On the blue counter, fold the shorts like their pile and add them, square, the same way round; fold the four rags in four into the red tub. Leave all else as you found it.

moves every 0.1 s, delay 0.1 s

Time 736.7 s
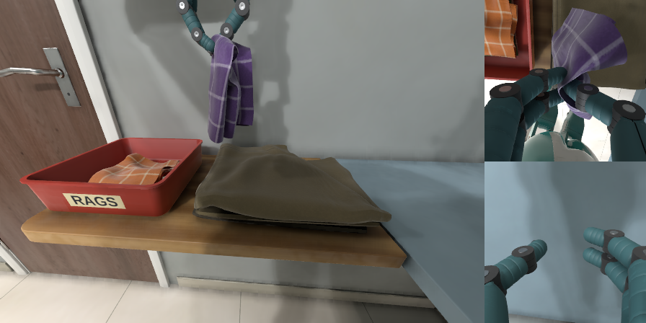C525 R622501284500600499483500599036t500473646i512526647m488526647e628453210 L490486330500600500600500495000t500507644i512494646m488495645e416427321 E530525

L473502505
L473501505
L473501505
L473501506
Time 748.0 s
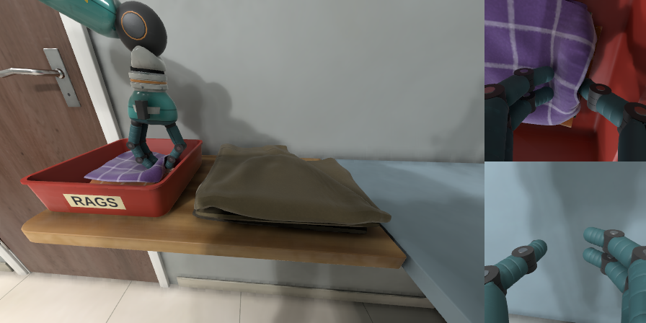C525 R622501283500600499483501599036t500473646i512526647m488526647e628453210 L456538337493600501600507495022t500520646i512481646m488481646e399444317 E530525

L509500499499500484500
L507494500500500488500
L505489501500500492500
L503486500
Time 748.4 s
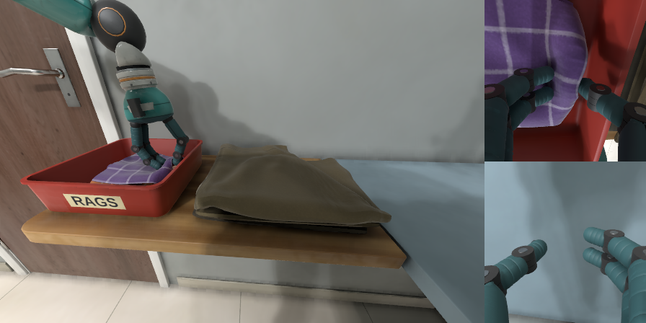C525 R622501283500600499483501599036t500473646i512526647m488526647e628453210 L460537337514599500599486495022t500520646i512481646m488481646e392444311 E530525

L501485500500500498500
L500485500500500499500
L498485500
L497485500500500501500
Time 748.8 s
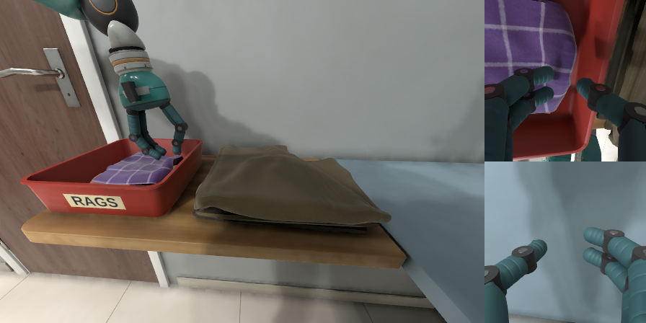C525 R622501283500600499483501599036t500473646i512526647m488526647e628453210 L461530337517599500598483495022t500520646i512481646m488481646e389444308 E530525

L498484500500500502500
L498484500500500502500
L498485500
L496485500500500502500
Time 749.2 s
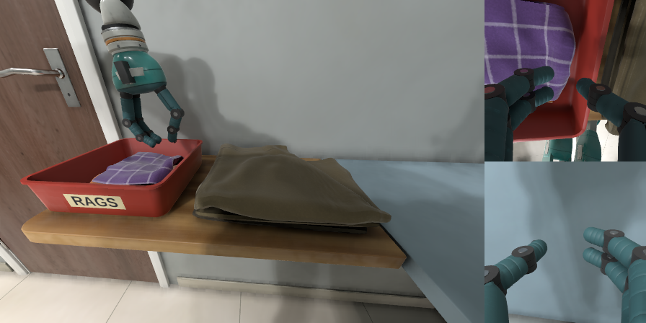C525 R622501283500600499483501599036t500473646i512526647m488526647e628453210 L460523337515599500599485495022t500520646i512481646m488481646e387443306 E530525

L495486500
L494486500500500502500
L493486500500500503500
L493486501500500503500
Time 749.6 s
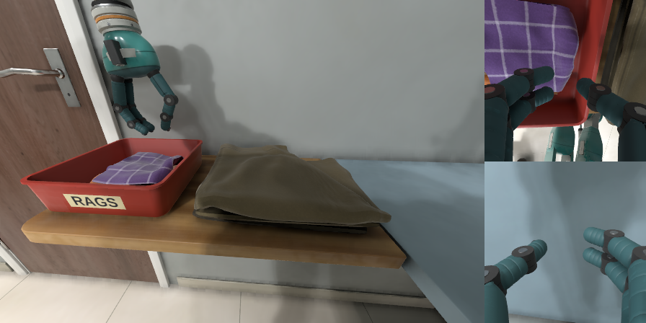C525 R622501283500600499483501599036t500473646i512526647m488526647e628453210 L457517337512599500599488495022t500520646i512481646m488481646e386442304 E530525

L493487500500500503500
L493486500500500503500
L493486500
L493486501500500502500
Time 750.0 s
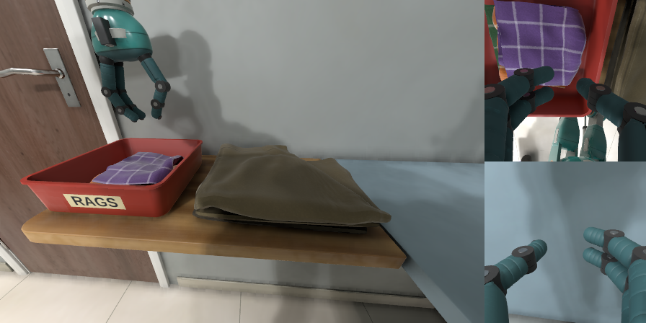C525 R622501283500600499483501599036t500473646i512526647m488526647e628453210 L454511337508600500600492495022t500520646i512481646m488481646e385442302 E530525

L493487500500500503500
L493487500500500503500
L493486500500500503500
L493486500500500503500
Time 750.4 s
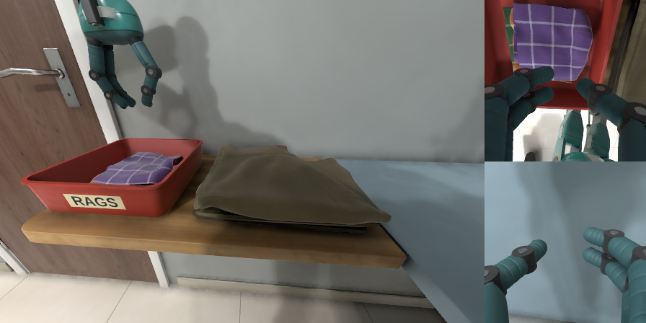C525 R622501283500600499483501599036t500473646i512526647m488526647e628453210 L451505337504600500600496495022t500520646i512481646m488481646e384442300 E530525

L493487501500500502500
L494489500500500502500
L496492500
hold
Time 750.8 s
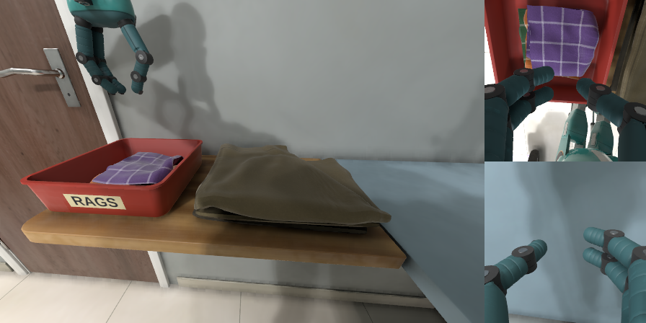C525 R622501283500600499483501599036t500473646i512526647m488526647e628453210 L448499338501600501600499495022t500520646i512481646m488481646e383442299 E530525

hold
L500500500
hold
L501499500t500504500i500496500m500496500
L504497499502500500500
L507494499504500500500
L512490498506501500500
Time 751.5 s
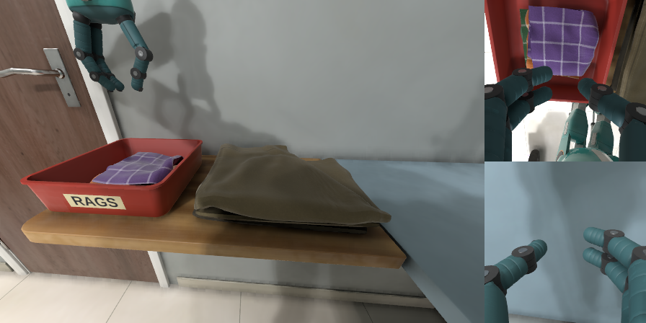C525 R622501283500600499483501599036t500473646i512526647m488526647e628453210 L448498337501600502600500495027t500523646i512479646m488479646e383441299 E530525

L516487498508501500500
L517487497509501500500
L517486497510501500500
L516486498510501500500
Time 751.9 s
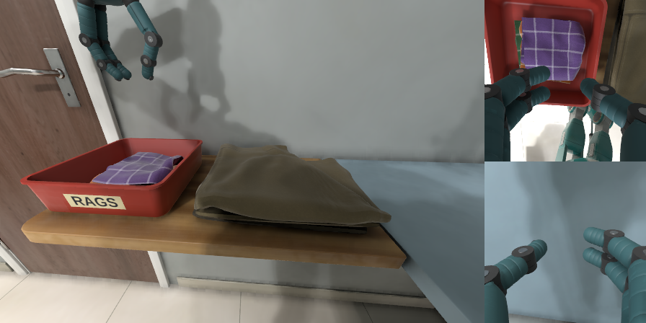C525 R622501283500600499483501599036t500473646i512526647m488526647e628453210 L454493337501599513600500494030t500524646i512477646m488477646e385440302 E530525

L516487498509501500500
L513489498507501500500
L509493498505501500500
L505497499
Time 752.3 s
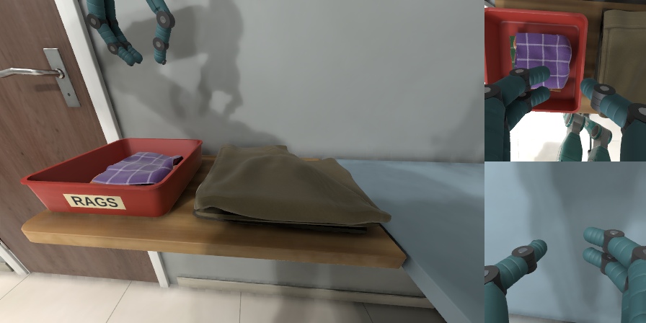C525 R622501283500600499483501599036t500473646i512526647m488526647e628453210 L461487336501596527600501493030t500524646i512477646m488477646e388438305 E530525

hold
hold
hold
L509499498499499500500
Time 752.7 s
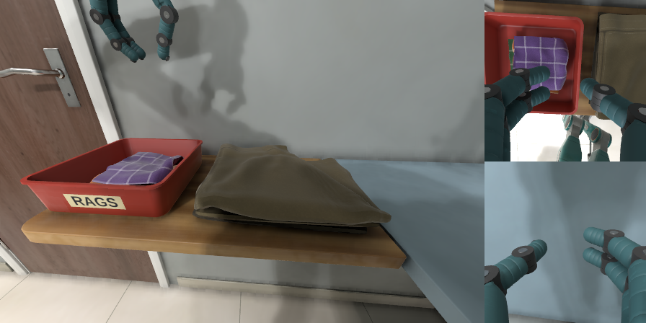C525 R622501283500600499483501599036t500473646i512526647m488526647e628453210 L463486336501596529600501492030t500524646i512477646m488477646e389438305 E530525

L519499496498498500500
L530499494497498499500
L537499492496497499500
L540499492495497499500e538487524
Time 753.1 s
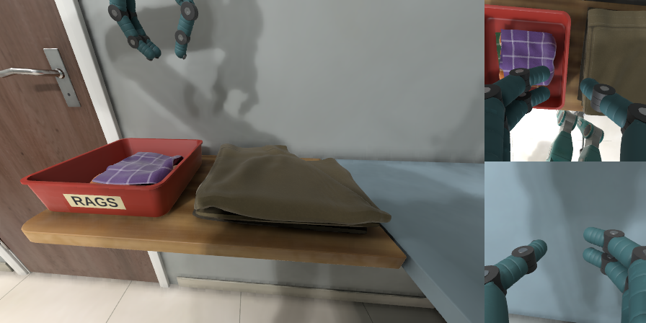C525 R622501283500600499483501599036t500473646i512526647m488526647e628453210 L473486334501597526600500495030t500524646i512477646m488477646e396436311 E530525

L541499491495497499500e540487521
L541498491496497499500e541489519
L541499491496497499500e541492517
L541498492496497499500e541493514
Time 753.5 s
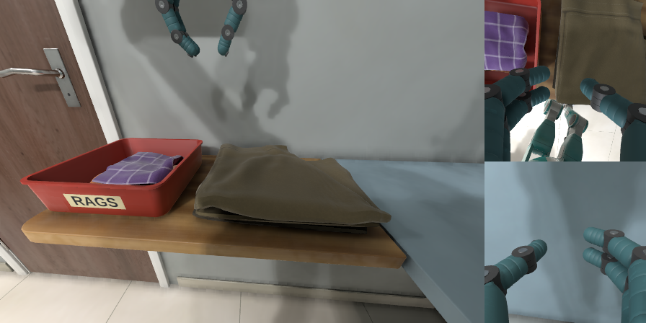C525 R622501284500600500483500599036t500473646i512526647m488526647e628453210 L493485329501598518600499501030t500524646i512477646m488477646e418429323 E530525

L540499492495496499500e541496512
L541499493494495499500e541497510
L541501494493494499500e541498508
L541503494493494499500e541500506
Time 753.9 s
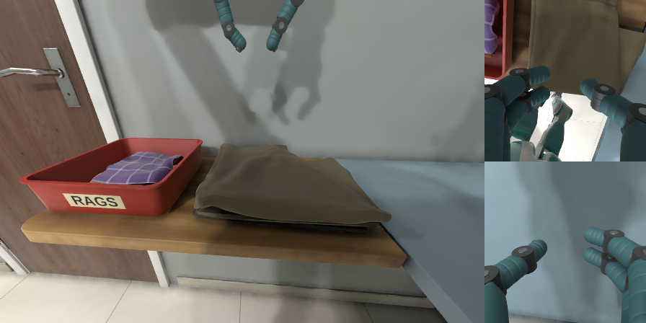C525 R622501283500600499483500599036t500473646i512526647m488526647e628453210 L509485326500599511600499507030t500524646i512477646m488477646e432428327 E530525

L540503495493494499500e540502504
L533502496494495500500e532502502
L523501498496496500500
L511500499498498499500
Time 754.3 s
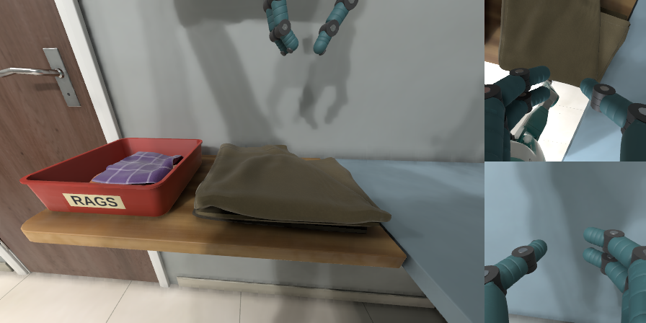C525 R622501284500600499483501599036t500473646i512526647m488526647e628453210 L525486324499600501599500516030t500524646i512477646m488477646e449428329 E530525

hold
hold
L500500500
hold
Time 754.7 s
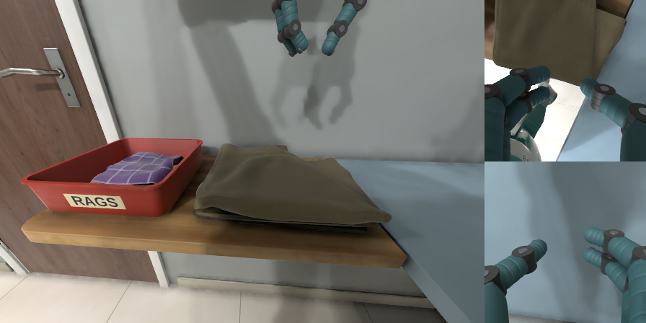C525 R622501283500600499483501599036t500473646i512526647m488526647e628453210 L526486324500600500599500517030t500524646i512477646m488477646e452429329 E530525

B498497495
B494493485
B490488474
B486483464
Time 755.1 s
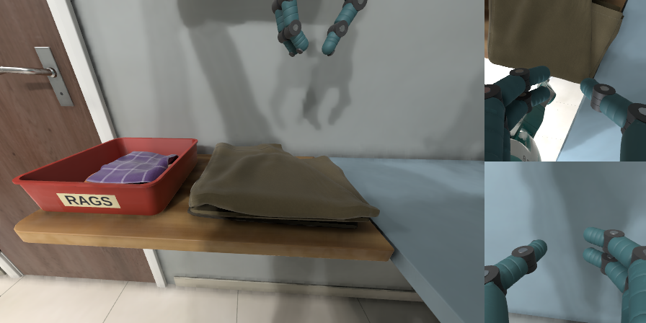C525 R618501280500600499484501599036t500473646i512526647m488526647e623452208 L523486322500600500599500515030t500524646i512477646m488477646e447428327 E530525

B482479455
B478476446
B475473439
B472470433
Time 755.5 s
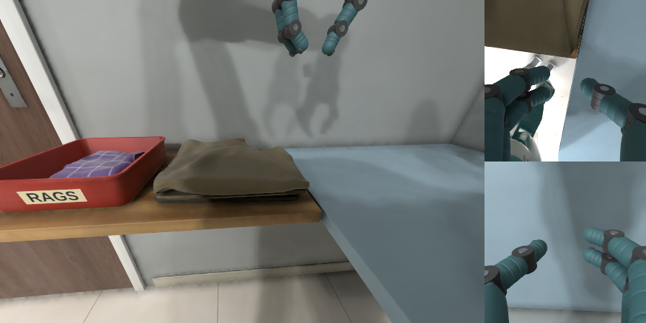C525 R624507276500600499485501599036t500473646i512526647m488526647e628458207 L530492318500600500599500515030t500524646i512477646m488477646e452434325 E530525

B471468429
B470467425
B469466423
B468466424
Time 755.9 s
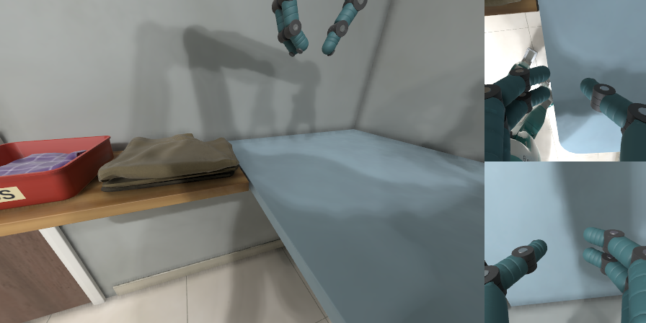C525 R622500274500600499485500599036t500473646i512526647m488526647e626452207 L528485316500600500599500515030t500524646i512477646m488477646e449428324 E530525

B469467426
B471469429
B473471433
B475473439
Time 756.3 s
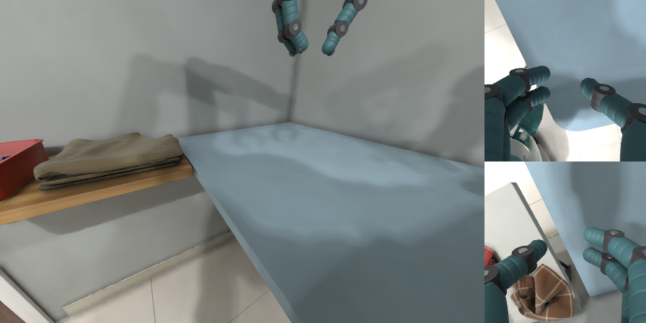C525 R617501273500600500485500599036t500473646i512526647m488526647e620453206 L522486315500600500599500515030t500524646i512477646m488477646e444428323 E530525

B478476446
B482479454
B486483463
B490488474
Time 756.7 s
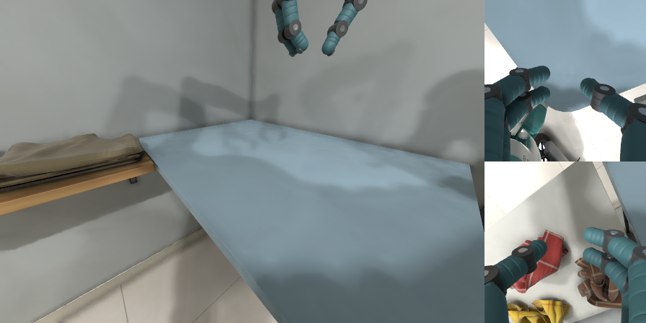C526 R621502276500600500484500599036t500473646i512526647m488526647e625454206 L526487317500600500599500515030t500524646i512477646m488477646e449430324 E530525

B494493484
hold
hold
hold
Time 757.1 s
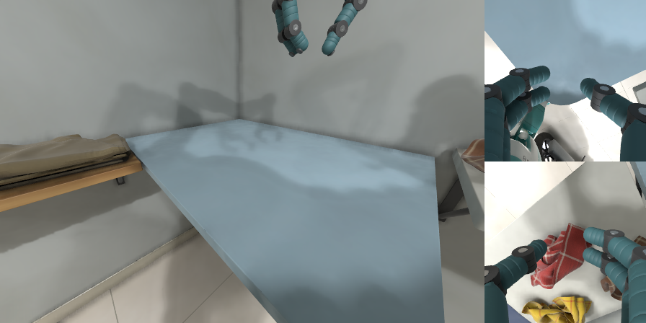C525 R622503279500600500482500598036t500473646i512526647m488526647e628455206 L526488319500600500599500517030t500524646i512477646m488477646e452431324 E530525

hold
hold
E497500
E482500
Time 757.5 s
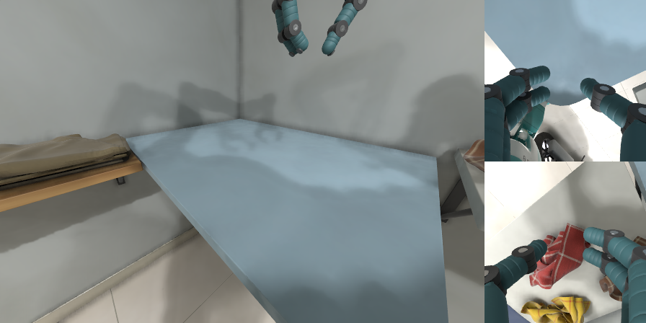C525 R622503279500600499482501598036t500473646i512526647m488526647e628455205 L526488319500600500599500517030t500524646i512477646m488477646e452430323 E530525

E455500
E423500
E392500
E369500
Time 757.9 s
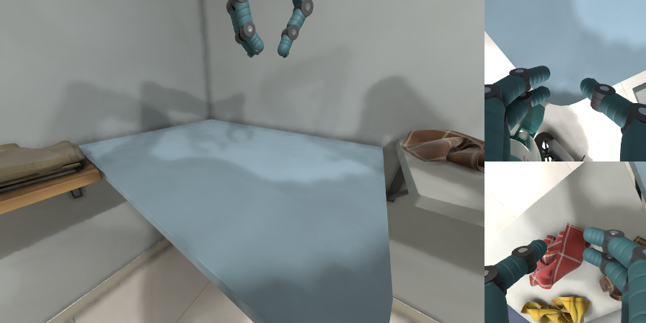C525 R610500297500600499467501595036t500473646i512526647m488526647e627452225 L509485322500600500595500532030t500524646i512477646m488477646e435428314 E518525

E355500
E353500
E363500
E384500
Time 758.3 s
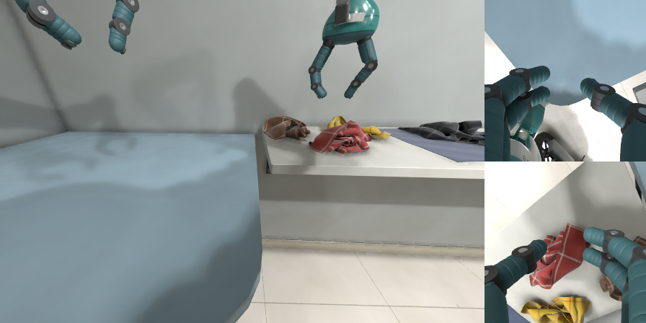C525 R554498348500600500419501559036t500473646i512526647m488526647e609450300 L457483310500600500559500581030t500524646i512477646m488477646e401426262 E482525

E414500
E449500
hold
hold
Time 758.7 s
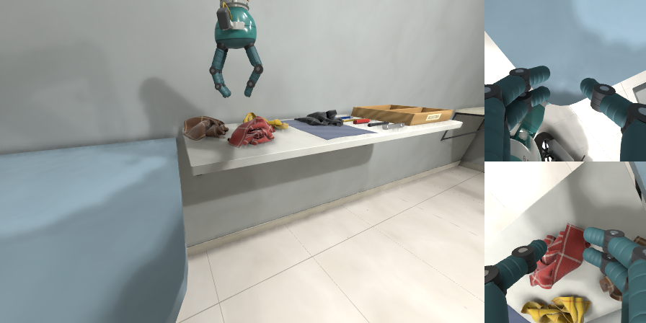C525 R498501357500600500402501520036t500473646i512526647m488526647e568453336 L425486283500600500521500598030t500524646i512477646m488477646e393428216 E461525

hold
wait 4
B501499499
B502495496
B503491493
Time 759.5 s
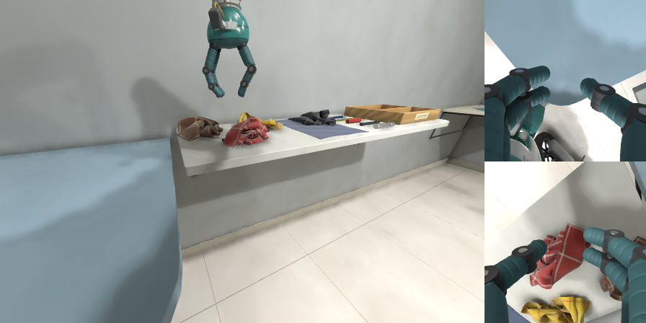C525 R494498360501600500401501516036t500473646i512526647m488526647e565450341 L424483283500600500517500599030t500524646i512477646m488477646e395426215 E460525

B504488490
B505485487
B506481484
B508478481
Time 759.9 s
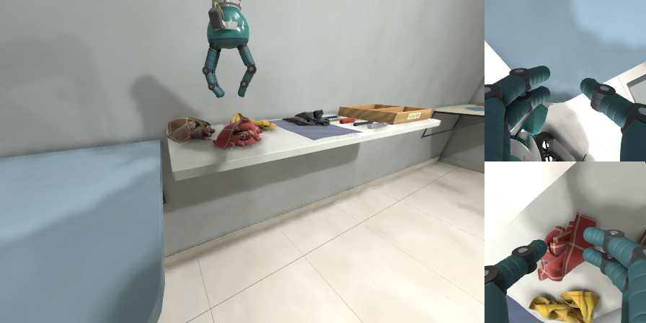C525 R493500357501600500402501517036t500473646i512526647m488526647e564452338 L422485281500600500518500598030t500524646i512477646m488477646e392428213 E460525

B509475479
B509473477
B509470476
B510468474
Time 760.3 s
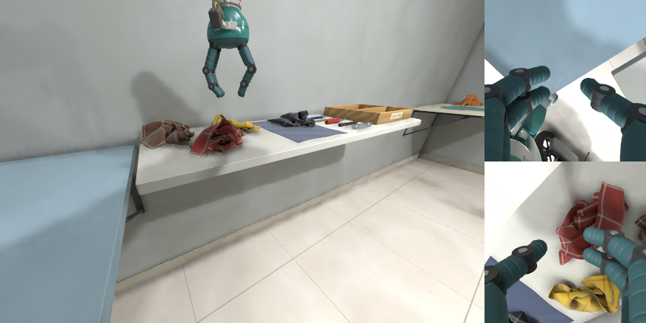C525 R495502360500600500402501518036t500473646i512526647m488526647e566453340 L424487284500600500518500598030t500524646i512477646m488477646e394429215 E460525

B511466472
B512465470
B512464469
B512463469
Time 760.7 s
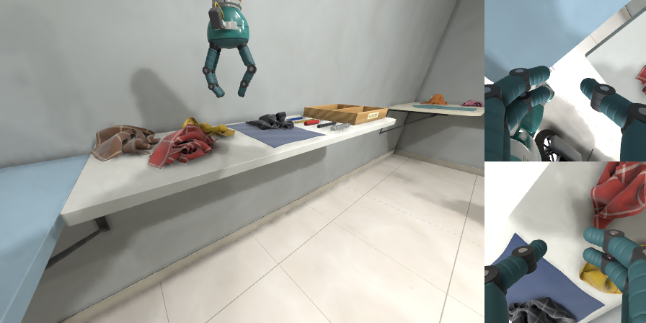C526 R491502362500600500402500518036t500473646i512526647m488526647e562453342 L420487287500600500519500598030t500524646i512477646m488477646e389429219 E460525

B512462469
B512461468
B512462468
B512462468
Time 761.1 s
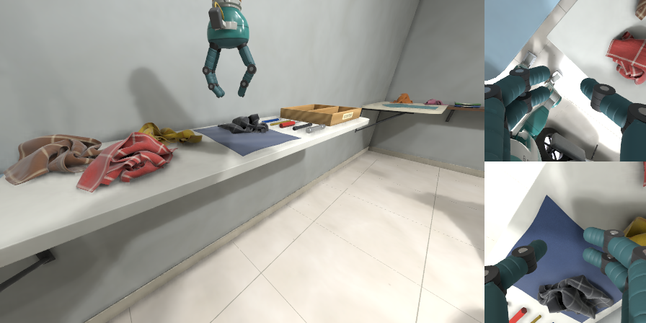C525 R499501359500600500402500518036t500473646i512526647m488526647e570453339 L428486284500600500519500598030t500524646i512477646m488477646e397429216 E460525

B512463469
B512464470
B511465471
B510467472
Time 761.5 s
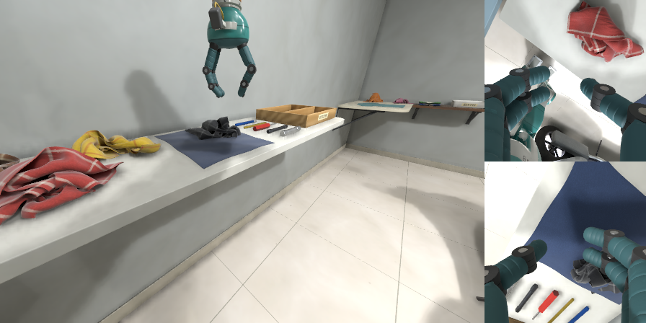C525 R494501360500600500402500519036t500473646i512526647m488526647e565453339 L422486285500600500519500598030t500524646i512477646m488477646e392429216 E460525

B510469474
B510472476
B509474478
B508477481
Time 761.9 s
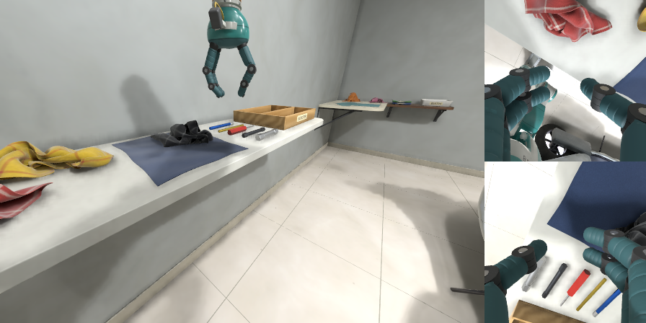C525 R494502359500600500402500517036t500473646i512526647m488526647e565454340 L423487283500600500518500598030t500524646i512477646m488477646e393430215 E460525

B507480483
B505483486
B504486488
B504489491
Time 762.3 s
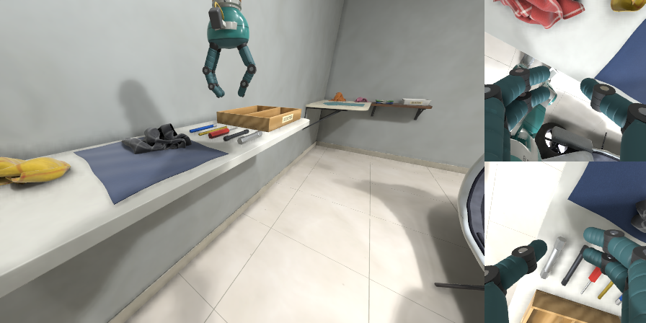C525 R494504358500600500402500518036t500473646i512526647m488526647e565456338 L423489283500600500519500598030t500524646i512477646m488477646e392432214 E460525

B503493494
B501497497
hold
hold
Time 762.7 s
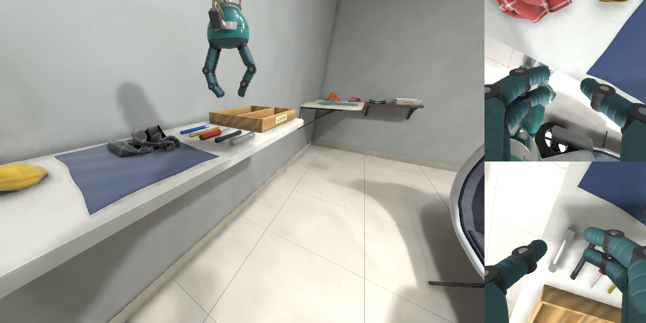C525 R495496357500600500402500517036t500473646i512526647m488526647e566448337 L425481281500600500518500598030t500524646i512477646m488477646e395424212 E460525

hold
hold
hold
hold
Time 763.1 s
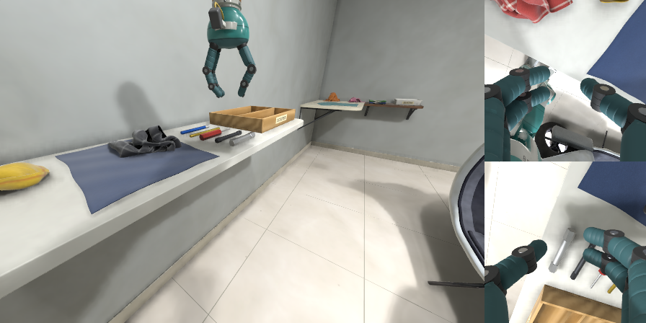C525 R494500356500600500401501517036t500473646i512526647m488526647e565451336 L424485279500600500518500598030t500524646i512477646m488477646e394427211 E460525

hold
E510500
E535500
E565500
E585500
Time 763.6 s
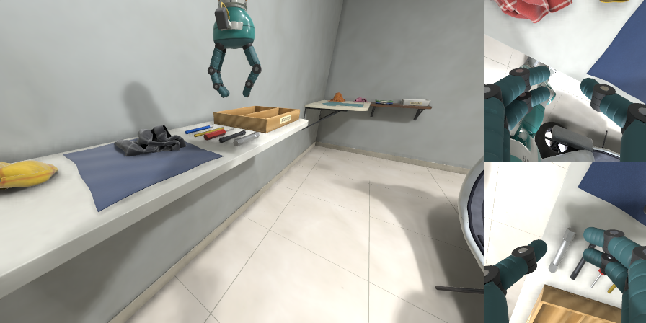C525 R497500356500600500402501519036t500473646i512526647m488526647e567451335 L425485281500600500520500598030t500524646i512477646m488477646e393427213 E463525

E584500
E561500
hold
hold
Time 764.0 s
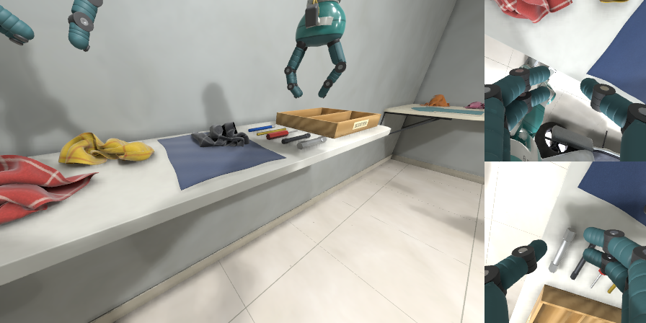C525 R540500351500600500415501552036t500473646i512526647m488526647e599452307 L447485306500600500553500585030t500524646i512477646m488477646e394428253 E482525

hold
hold
hold
hold
R493500503500503500500t500499500i500501500m500502500
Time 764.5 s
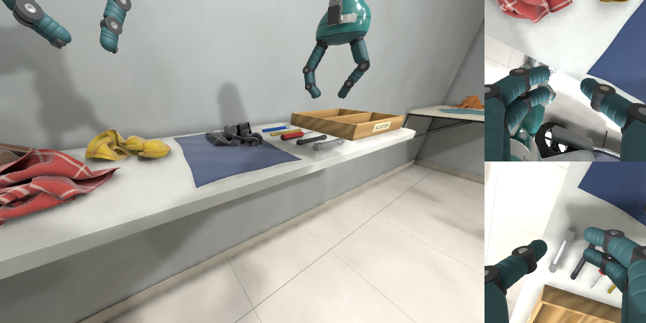C524 R548501349500600500418501557036t500473646i512526647m488526647e604453301 L452486310500600500558500582030t500524646i512477646m488477646e396429261 E485525

R486500506500506500500t500498500i500502500
R477500509500509500500
R472500512501512500500
R469500512501514500500
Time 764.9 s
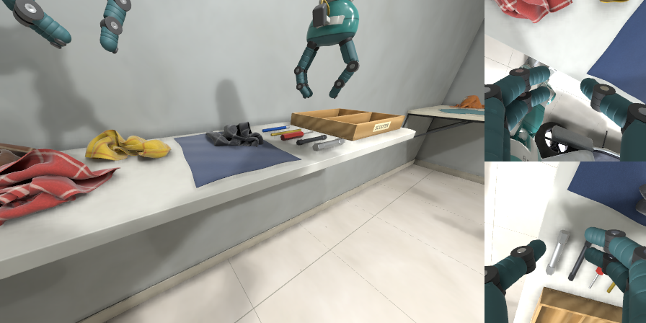C524 R542501352500600499423501564039t500471646i512527647m488527647e599454305 L452486310500600500558500582030t500524646i512477646m488477646e396429261 E485525

R469500512500514500500
R469500513500513500500
R469501513501513500500
R469500512501513500500
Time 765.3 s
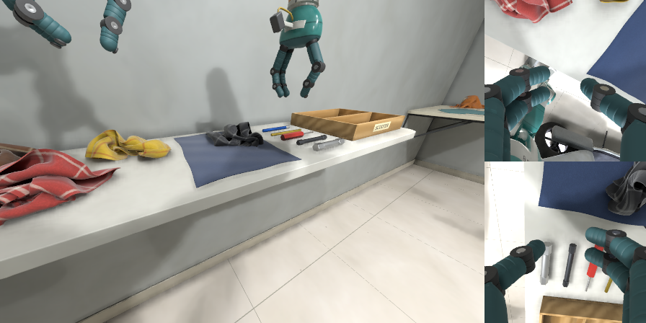C524 R529501357500600499438501579040t500471646i512528647m488528647e586455311 L452486310500600500558500582030t500524646i512477646m488477646e396429261 E485525

R469501512501514500500
R470506511501514500500
R472512510501514500500e471502505
R473515510501515500500
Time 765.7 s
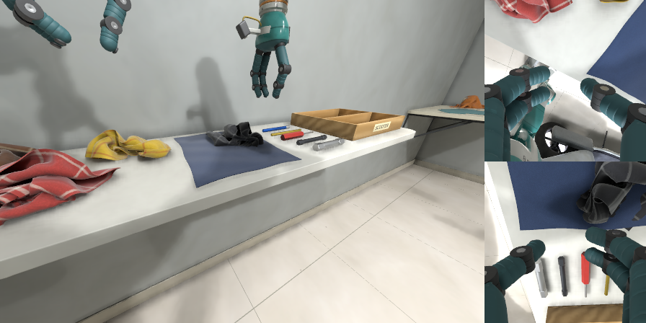C524 R515502362500600500456500590040t500471646i512528647m488528647e571456315 L452486310500600500558500582030t500524646i512477646m488477646e396429261 E485525

R474515509500515500500
R478513507500512500500
R485509505501509500500
R493505503
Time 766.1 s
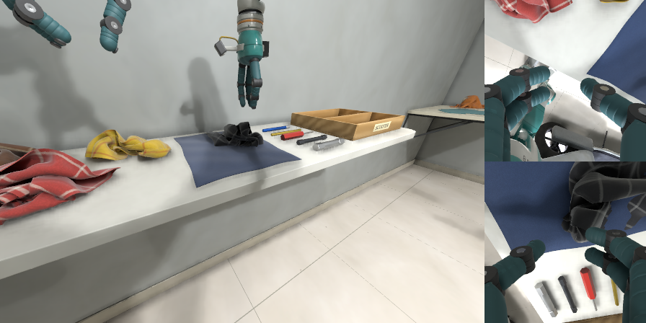C524 R504509366500600499476501597040t500471646i512528647m488528647e558458317 L452486310500600500558500582030t500524646i512477646m488477646e396429261 E485525

hold
R500500500500500501500
hold
R500501500t500496500i500504500m500504500
